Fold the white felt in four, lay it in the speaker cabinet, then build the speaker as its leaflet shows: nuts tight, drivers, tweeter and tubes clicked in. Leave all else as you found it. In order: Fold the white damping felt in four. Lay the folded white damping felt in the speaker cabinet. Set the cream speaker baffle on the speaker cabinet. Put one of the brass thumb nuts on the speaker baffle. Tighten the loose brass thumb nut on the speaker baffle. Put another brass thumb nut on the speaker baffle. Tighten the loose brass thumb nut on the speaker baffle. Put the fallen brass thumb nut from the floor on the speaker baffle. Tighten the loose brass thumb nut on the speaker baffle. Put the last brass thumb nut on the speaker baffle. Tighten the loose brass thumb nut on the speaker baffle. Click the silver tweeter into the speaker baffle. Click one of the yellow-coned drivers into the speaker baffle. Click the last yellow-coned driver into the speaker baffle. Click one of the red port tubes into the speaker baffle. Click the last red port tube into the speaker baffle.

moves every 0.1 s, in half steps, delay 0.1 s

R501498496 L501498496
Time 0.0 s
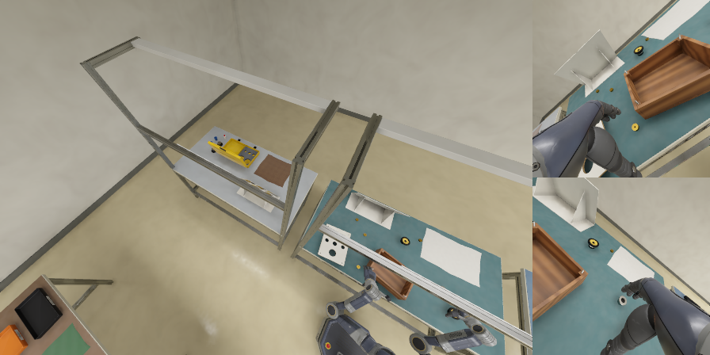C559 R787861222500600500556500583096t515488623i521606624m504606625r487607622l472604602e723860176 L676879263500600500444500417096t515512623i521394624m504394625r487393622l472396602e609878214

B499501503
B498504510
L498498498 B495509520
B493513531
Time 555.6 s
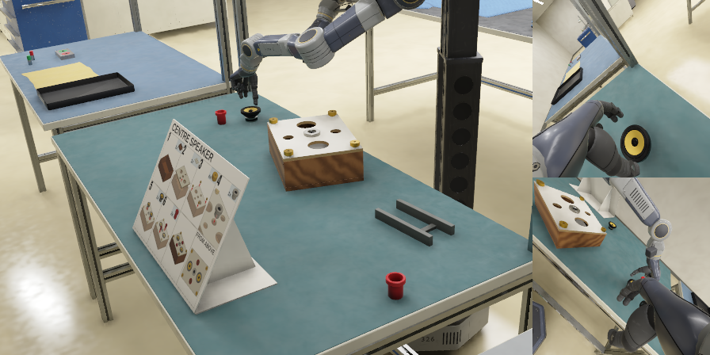C525 R531656812500600500420500440050t514514624i523579625m506580625r490540566l478539559e599621888 L470680796500600500545500411082t515502624i524404625m506405626r490460566l479461560e525618710

hold
hold
L501514497
L501530497
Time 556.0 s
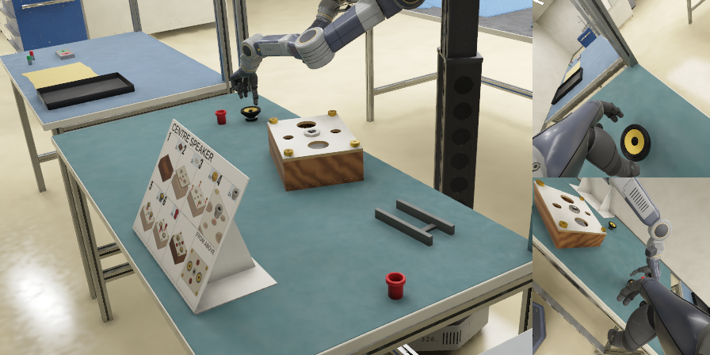C525 R531656811500600500420500440050t514514624i523579625m506580625r490540566l478539559e598622888 L470681796500600500545500411082t515502624i524404625m506405626r490460566l479461560e525618709

L504534499
L504530499
L501528497
L501522497
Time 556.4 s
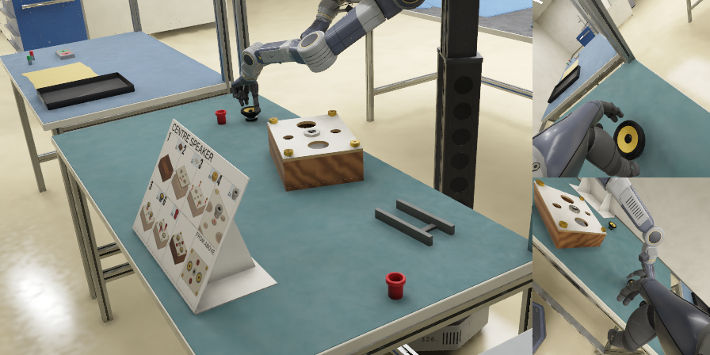C525 R531656811500600500420500440050t514514624i523579625m506580625r490540566l478539559e598622888 L470688796500600500545500411082t515502624i524404625m506405626r490460566l479461560e526622711

L503512497
L504504499
hold
hold
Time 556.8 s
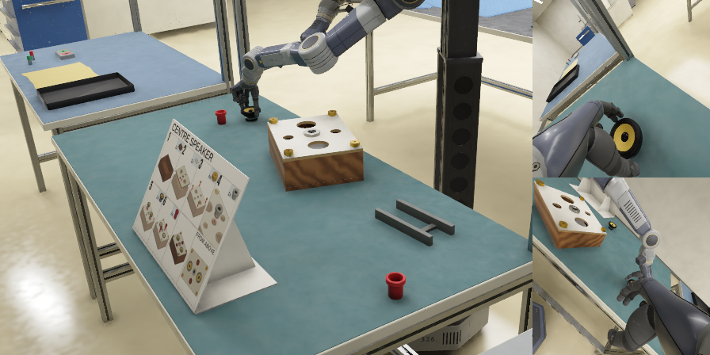C525 R531656811500600500420500440050t514514624i523579625m506580625r490540566l478539559e598622888 L470691796500600500545500411082t515502624i524404625m506405626r490460566l479461560e527623712

Lt500496500i500505500m500504500
Lt500495500i500506500m500505500
Lt500495500i500506500
Lt500495500i500506500m500505500
Lt500495500i500506500m500505500
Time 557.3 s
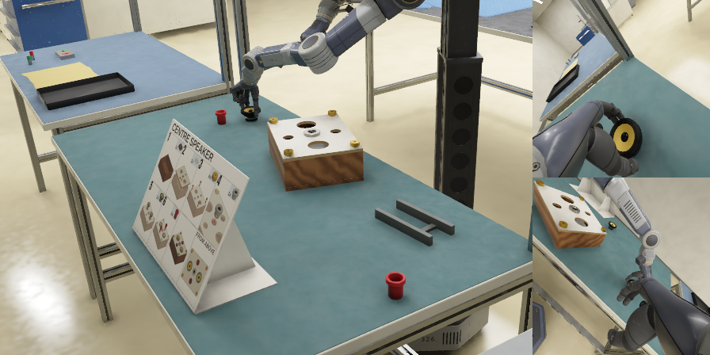C525 R531656811500600500420500440050t514514624i523579625m506580625r490540566l478539559e598622888 L470691796500600500545500411071t515497624i524411625m506410626r490460566l479461560e527623712

Li500501500m500505500
Lt500499500i500502500m501500500
Lt500491500i499505500m500503499r500500499l500500499
Lt500483500i499510500m500507499r500500497l501500497
Lt501478499i499512500m500510499
Lr500500497
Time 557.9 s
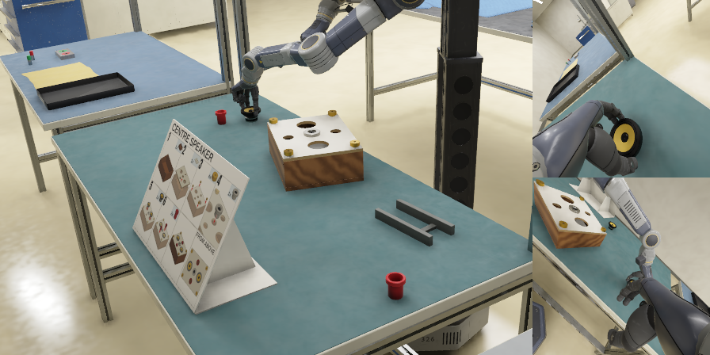C525 R531656811500600500420500440050t514514624i523579625m506580625r490540566l478539559e598622888 L470691796500600500545500411066t515494624i524413625m506413625r490460565l479461558e527623712

Lt501479498i499512500m500511499r500500497l501500498
Ll501500498
Lr500500497l500500498
Lr500500497l500500498
hold
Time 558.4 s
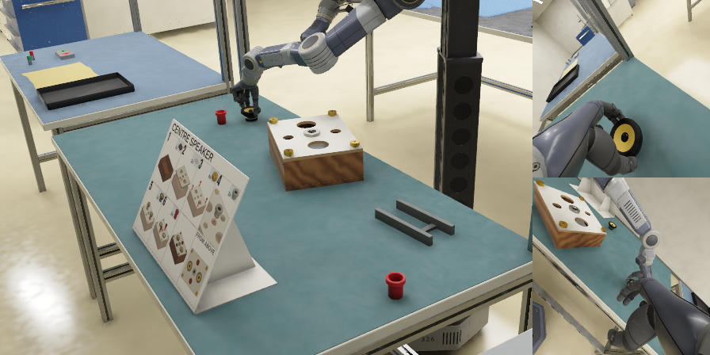C525 R531656811500600500420500440050t514514624i523579625m506580625r490540566l478539559e598622888 L470691796500600500545500411065t515493625i524413625m506413626r490460560l479461555e527623712

Lr500499497l500499498
hold
L501494497
L503478497r500499499l500499499e493484492
L505458492
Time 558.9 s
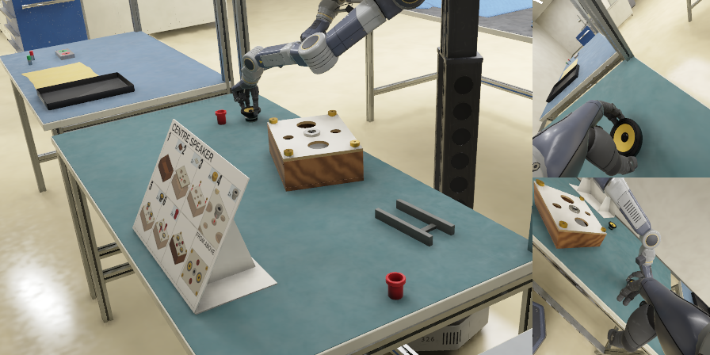C525 R531656811500600500420500440050t514514624i523579625m506580625r490540566l478539559e598622888 L470691796500600500545500411065t515493625i524414625m506413626r490459557l479460552e527623712

L512446474
L519442454500498500500m500510498r499499499l500499499
L528444434500496500500
L537448416e524492410
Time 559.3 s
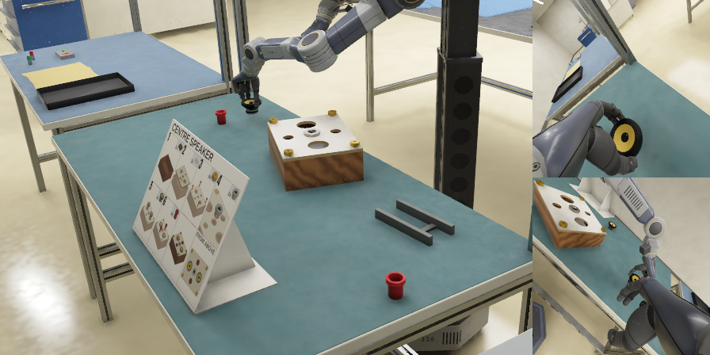C525 R531656812500600500420500440050t514514624i523579625m506580625r490540566l478539559e599621888 L472681791500600500546500411065t515493625i524414625m506413626r490458556l478459551e526619703

L540450408500498500500e531490407
L539454406499498498500e540492412
L539456406499498498500e546492418
L539458406499498498500e552492423
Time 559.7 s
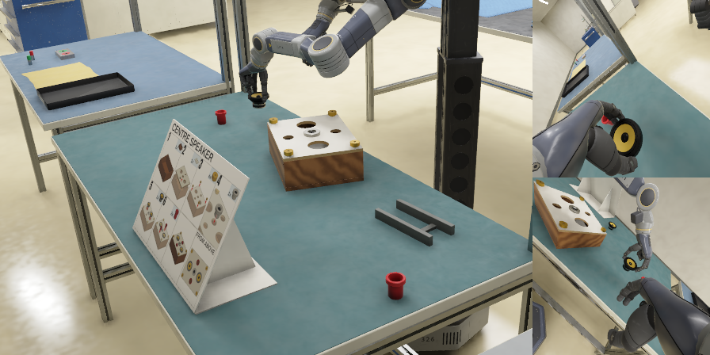C525 R531656811500600500420500440050t514514624i523579625m506580625r490540566l478539559e598622888 L480670772499600500548501412065t515493625i524414625m506414625r490458556l478458551e534618683

L539460406499498498500e558492427
L541462405499498498500e564492431
L541464403499498498500e568490436
L541466403499496498500e571488443
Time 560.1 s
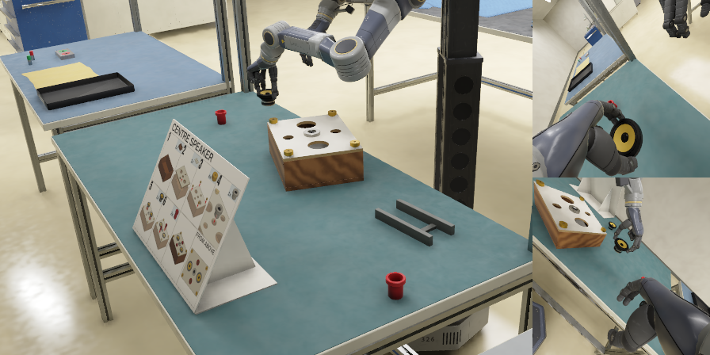C525 R531656811500600500420500440050t514514624i523579625m506580625r490540566l478539559e598622888 L488661751499600500550500413065t515493625i524414625m506414625r490458556l478458551e547617667

L541468403e576488448
L541470403500498500500e581490454
L541470403500498500500e583490460
L542472403499498498500e582490469
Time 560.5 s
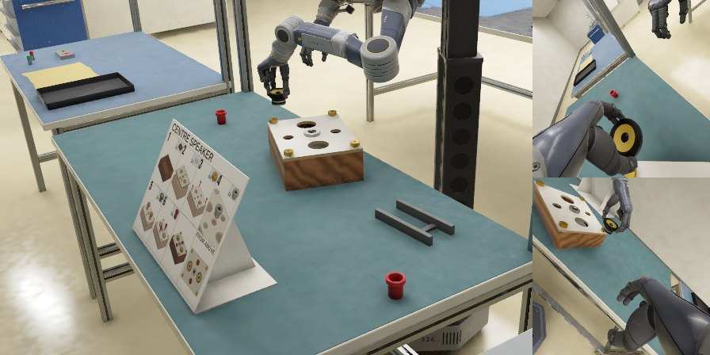C525 R531656811500600500420500440050t514514624i523579625m506580625r490540566l478539559e598622888 L496655730499600500552501415065t515493625i524414625m506414625r490458556l478458551e564615655

L542474401499498498500e583490475
L540476402499498498500e580490480
L540480402499498498500e579492487
L541484399500498500500e577494494
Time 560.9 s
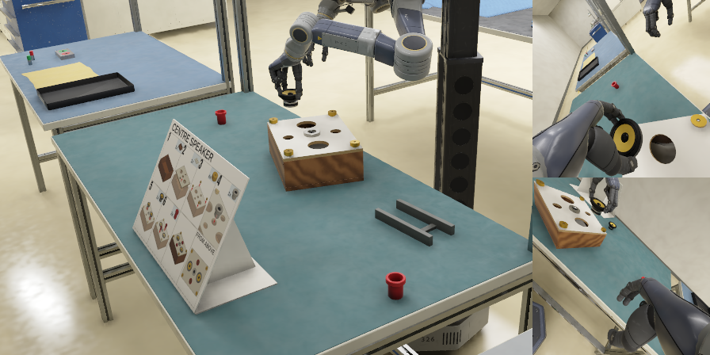C525 R531656811500600500420500440050t514514624i523579625m506580625r490540566l478539559e598622888 L505649709500600500554500416065t515493625i524414625m506414625r490458556l478458551e583613649

L541492399500496500500e573496500
L542498401e563498504
L541510403e557504509
L538526409499498498500e547506510
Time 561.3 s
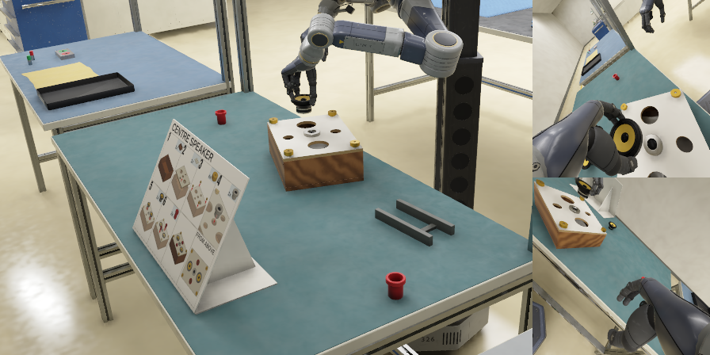C525 R531656811500600500420500440050t514514624i523579625m506580625r490540566l478539559e598622888 L514648687499600500556500417065t515493625i524414625m506414625r490458556l478458551e600612649

L530544431e533512513
L520556456e520520514
R503500501 L511552479e511520511
L505538492e504516509
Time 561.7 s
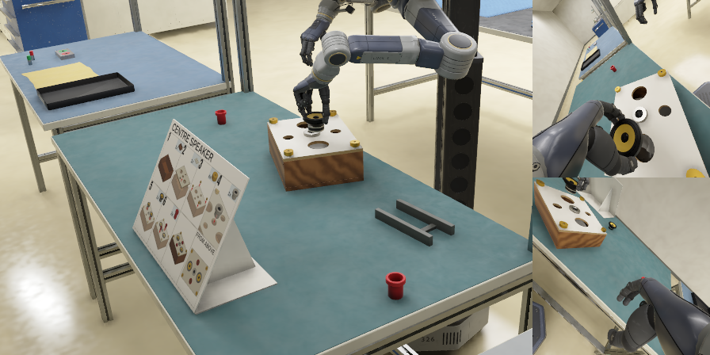C525 R531656811500600500420500440050t514514624i523579625m506580625r490540566l478539559e598622888 L520657671500600500556500417065t515493624i524414625m506414625r490458556l478458551e608615652

L504518499e502508506
Le501502502
hold
hold
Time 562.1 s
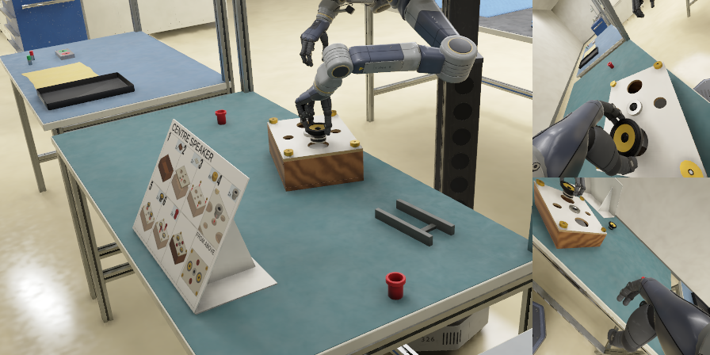C525 R531656811500600500420500440050t514514624i523579625m506580625r490540566l478539559e598622887 L521663670500600500556500417065t515493625i524414625m506414625r490458556l478458551e608618653

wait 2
L501498502
L501498504
L501498504
hold
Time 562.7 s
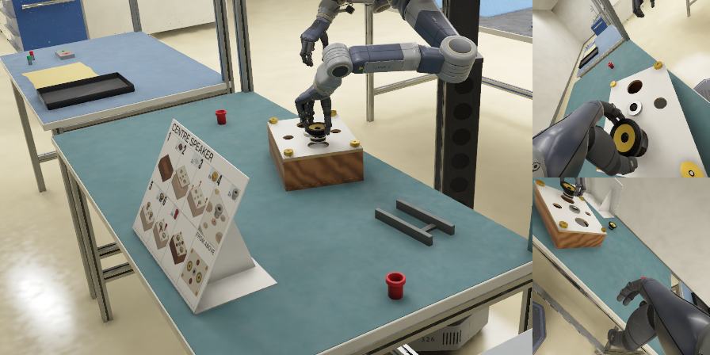C525 R531656811500600500420500440050t514514624i523579625m506580625r490540566l478539559e598622887 L521662671500600500556500417065t515493625i524414625m506414625r490458556l478458551e608618653

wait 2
L501500502
L501506502
L503512501
L503512501t502478498i498512499m501509499r500499500
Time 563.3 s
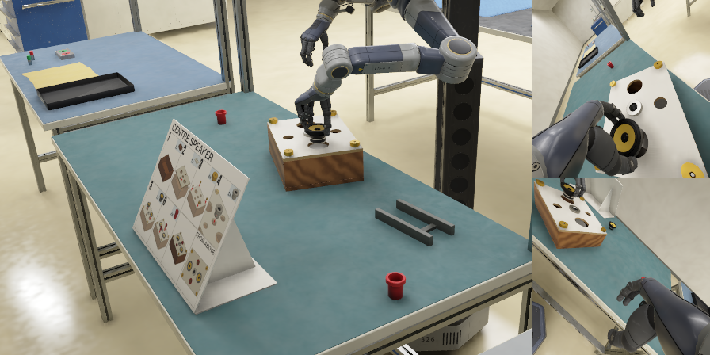C525 R531656811500600500420500440050t514514624i523579625m506580625r490540566l478539559e598622887 L520664671500600500556500417065t515493625i524414625m506414625r490458556l478458551e608618654

L503512501
L503512501
L503512501
L503516501
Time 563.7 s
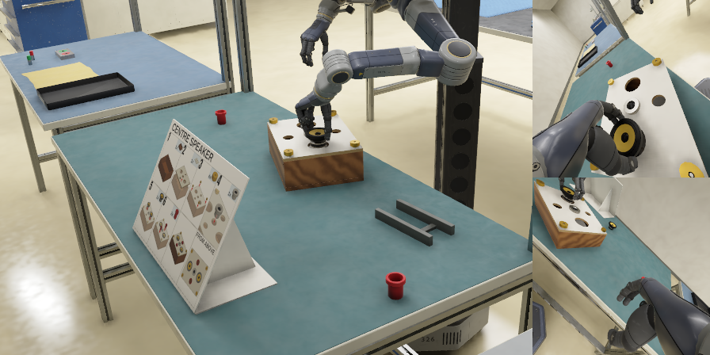C525 R531656811500600500420500440050t514514624i523579625m506580625r490540566l478539559e598622887 L521667671500600500556500417065t516494625i524414625m506414625r490457556l478458551e608620655

L503522501
L503522501e501506504
L501520502e501504502
L503512501
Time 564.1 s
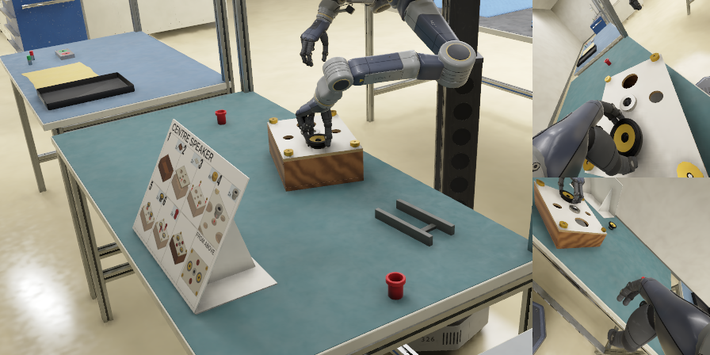C525 R531656811500600500420500440050t514514624i523579625m506580625r490540566l478539559e598622887 L521672671500600500556500417065t516494625i524414625m506414625r490457556l478458551e608622656

hold
hold
Lt501484499i499509500m500507500
Lt500494500i499503500m500502500
L501490502500498500500t500501500i500499500m500499500
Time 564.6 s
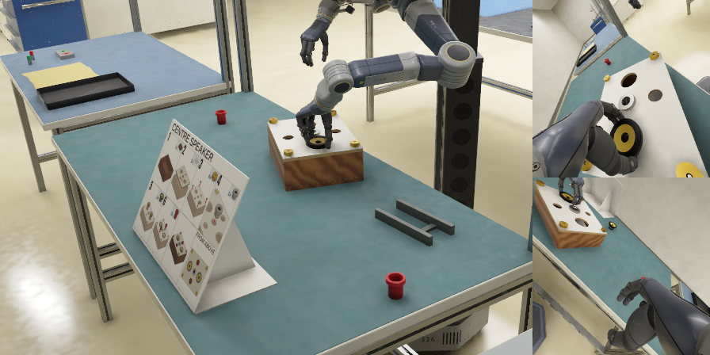C525 R531656811500600500420500440050t514514624i523579625m506580625r490540566l478539559e598622888 L521673671500600500556500417065t516494624i524414625m506414625r490457556l478458551e608622656

L501480502t500502500i500498500m500498500
L502476499t500503500i500497500m500497500
L503480501
L503488501t500501500i500497500m500498500r500500503l500501503
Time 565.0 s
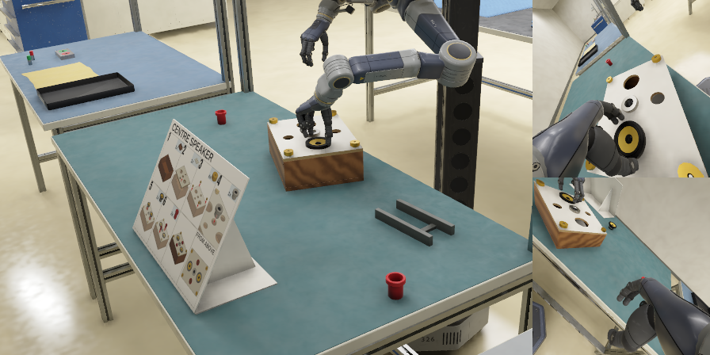C525 R531656811500600500420500440050t514514624i523579625m506580625r490540566l478539559e598622888 L521669671500600500557500418071t516497624i524411625m506411625r490457556l478458551e609621655

Lr500501504
Lt499500500i500499500r500503505l501502506
Lr500502505l500501503
Lt499496500i500505500m500504500r500501506l501502505
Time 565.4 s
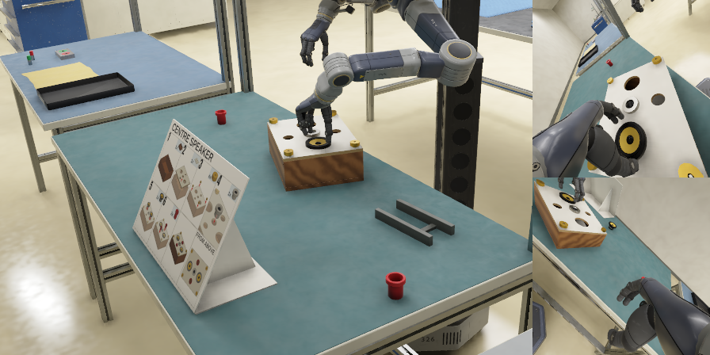C525 R531656811500600500420500440050t514514624i523579625m506580625r490540566l478539559e598622888 L521668671500600500557500418073t515497624i524409625m506410625r490459561l478460555e609621655

Lt500488500i500512500m500512500l501501504
Lt500492500i500507500m500507500
Lt500494500m500502500l500500501
Lt500499500i500503500m500503500
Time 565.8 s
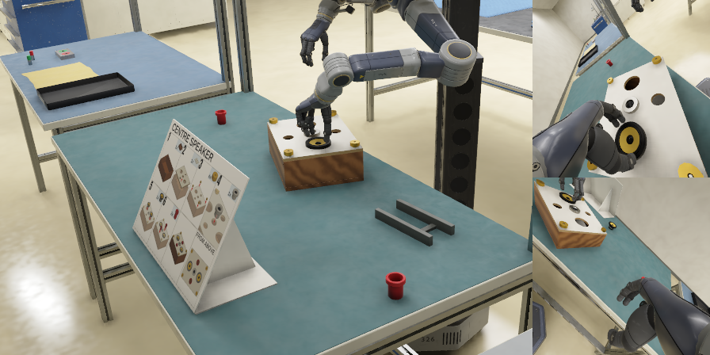C525 R531656811500600500420500440050t514514624i523579625m506580625r490540566l478539559e598622888 L521668671500600500557500418055t515489625i524418625m506418625r490460566l479461560e609621655

Lt500497500
Lt500494500i499504500m500504500r500500499l501500499
Lt500498500r500500501l501500500
Lt500495500i500503500m500503500r500500499
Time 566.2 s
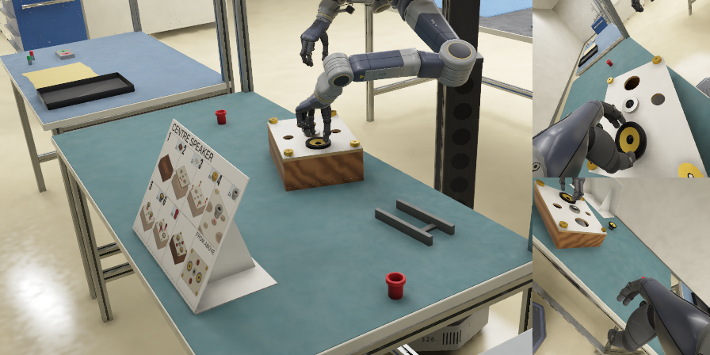C525 R531656811500600500420500440050t514514624i523579625m506580625r490540566l478539559e598622888 L521668671500600500557500418048t515485625i524421625m506421625r490460565l479461559e609621655

Lt500501500i501500500m501500500r500500501
Li500499500m500499500
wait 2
L503504501
L503512501
L501516502
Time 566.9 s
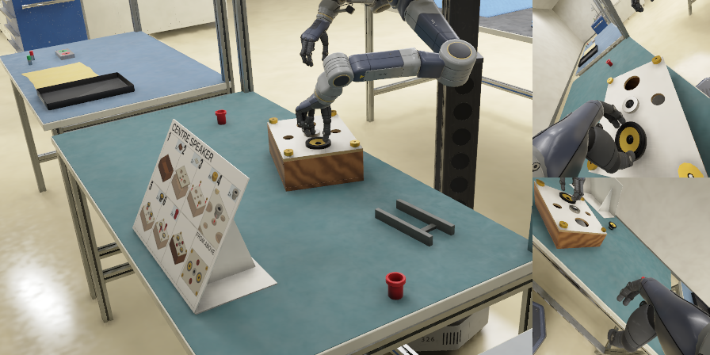C525 R531656811500600500420500440050t514514624i523579625m506580625r490540566l478539559e598622888 L521669671500600500557500418049t515485625i523421625m506421625r490460566l479461560e609621655

L501518502
L502522499
L502528499
L502528499i501500500
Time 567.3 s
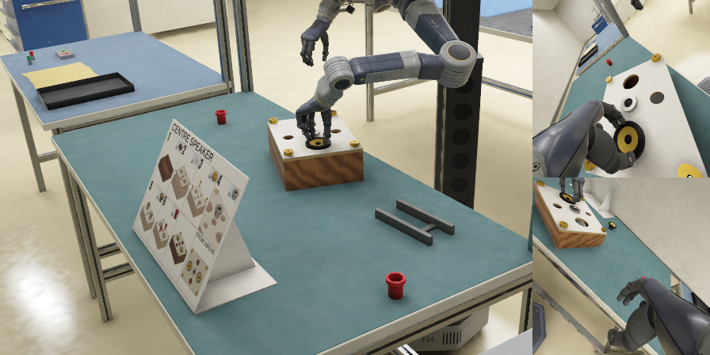C525 R531656811500600500420500439050t514514624i523579625m506580625r490540566l478539559e598622887 L521671671499600500557500418049t515486624i523422625m506422625r490460566l479461560e608622656

hold
Li501499501
Lt501498500m501498501
L503526497t501502500i501493501m501493501
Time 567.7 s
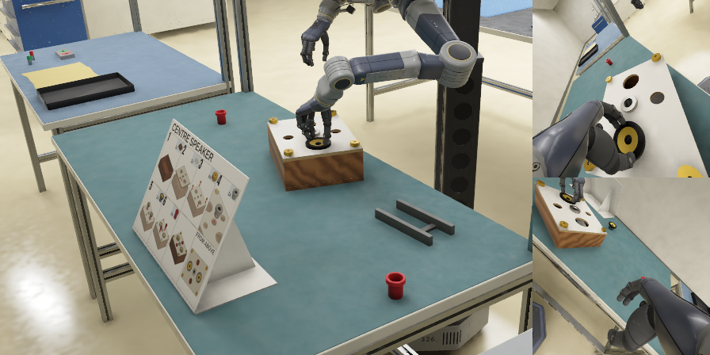C525 R531656812500600500420500440050t514514624i523579625m506580625r490540566l478539559e598622887 L521671671499600500557500418049t515487624i523422625m506422625r490460566l479461560e608622656

L503518497t501512500i501483500m501482500
L502508499t501515500i501480500m500480500e499494496
L500500500t501515500i501479499m500481500
L500492504t500504500i501482499m500496500
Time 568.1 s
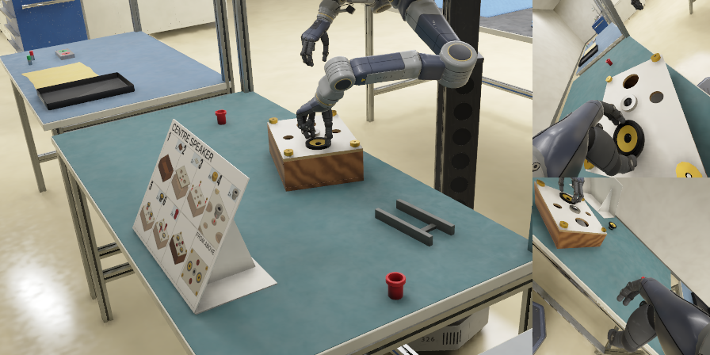C525 R531656811500600500420500439050t514514624i523579625m506580625r490540566l478539559e598622887 L521671670499600500557501418067t515495624i523417626m507408625r490460566l479461560e609622656

L501486504t499499500i500501500m500504500
Li499507501m500506500
hold
L502500499m500502500
